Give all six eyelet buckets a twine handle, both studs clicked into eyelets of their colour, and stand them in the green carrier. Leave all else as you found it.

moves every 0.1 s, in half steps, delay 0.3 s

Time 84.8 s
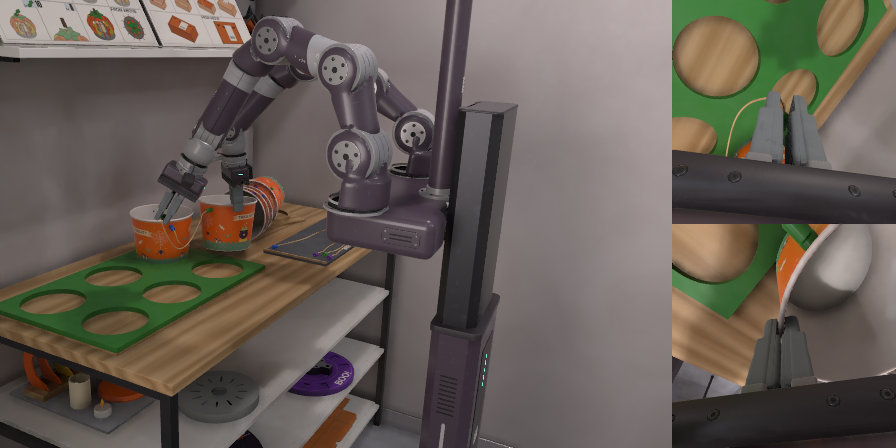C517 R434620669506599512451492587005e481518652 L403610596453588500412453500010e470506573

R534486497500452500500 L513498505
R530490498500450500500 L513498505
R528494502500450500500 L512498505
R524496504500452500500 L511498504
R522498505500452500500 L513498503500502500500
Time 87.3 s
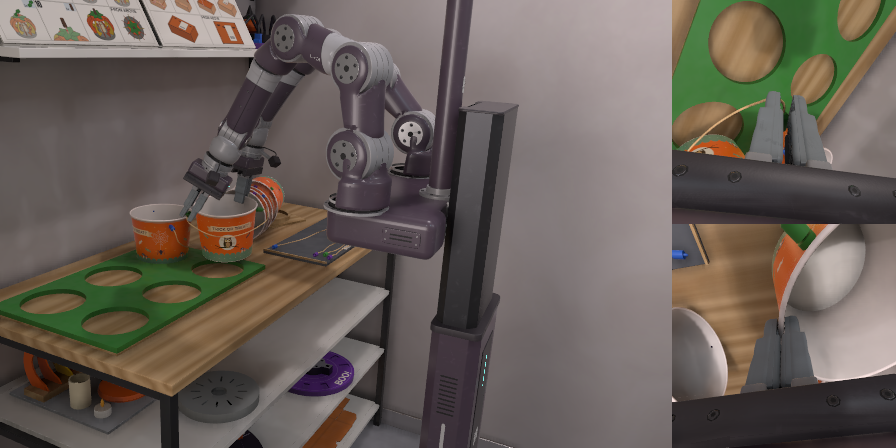C517 R433616672482598495473490404005e489510658 L417609602453588502412453503010e479504574

R462504477499452503500 L511498504
R461506475499452503500 L513498503
R462508472500452500500 L513498503
R463508471500452500500 L513498503
R465510470501456502500 L511498504500502500500
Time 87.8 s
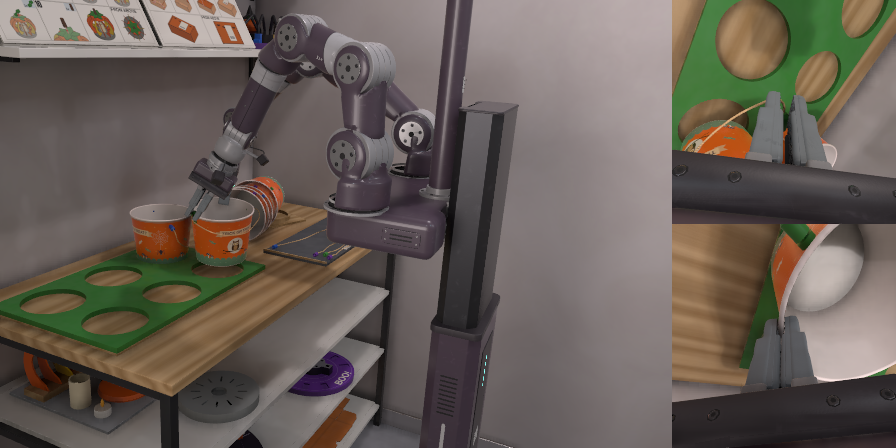C517 R422617666486598487520490402005e482519657 L419609603453588503412453504010e481504574

R475508477499468503500 L508498503
R487504487499480503500 L507500501
R495500494500490500500
R501498497500498500500
L502498499
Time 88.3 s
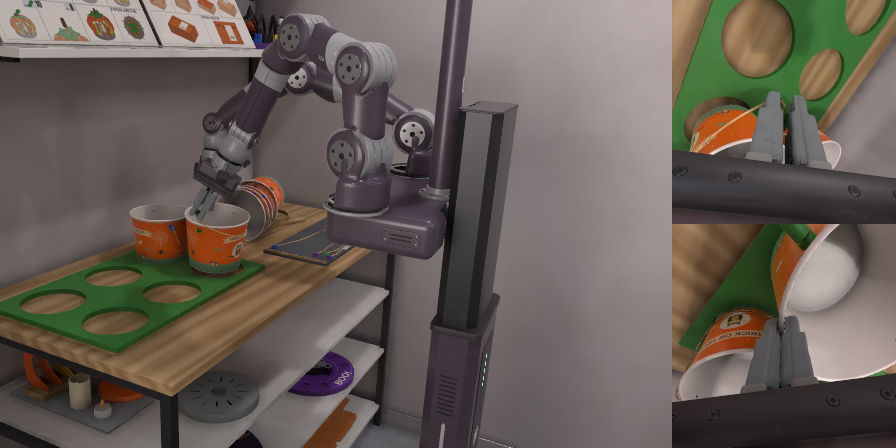C517 R414620660491598483552490415005e477528655 L421609604453588503412453505010e482504574

R504498500500500500500
hold
R502498499
hold
L502500499
hold
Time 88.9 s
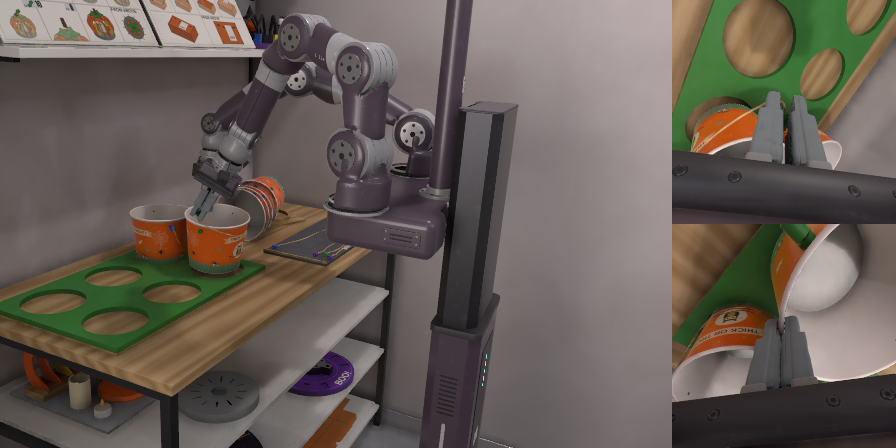C517 R414620660492598483553490416005e476529655 L421609604453588503412453505010e482504574

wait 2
R504498498499500498500
R504500496496500497500
R505504493495500498500
R506506490494500496500
R507506492494500496500
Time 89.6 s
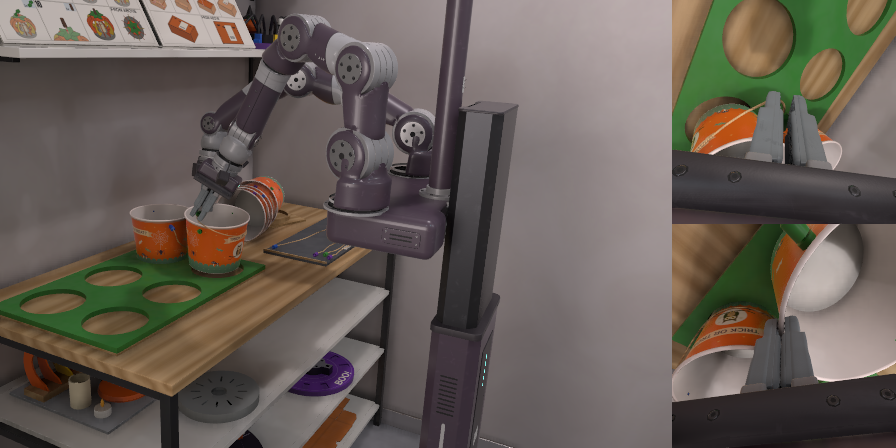C517 R414620659493598483553489416005e476529655 L421609604453588503412453505010e482504574

R506504495496500497500
hold
hold
R502498499
hold
